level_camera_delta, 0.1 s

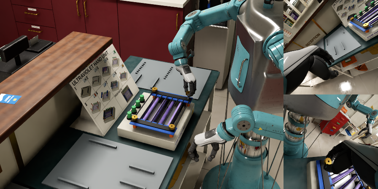R 209 932 1394, 0 100 0, 38 0 -93, 21, tips 15 27 124, 24 62 126, 6 63 125. L 200 867 883, 0 100 0, 99 0 -15, 29, tips 15 -25 124, 23 -69 125, 7 -69 125. Base. Camera 1070, -1 56 83, 100 2 0

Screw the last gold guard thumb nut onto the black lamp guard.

R500500500500500500485t501507499i499495499m500498500 L500500500500500500501t500500500i500501500m500500500 B500500500
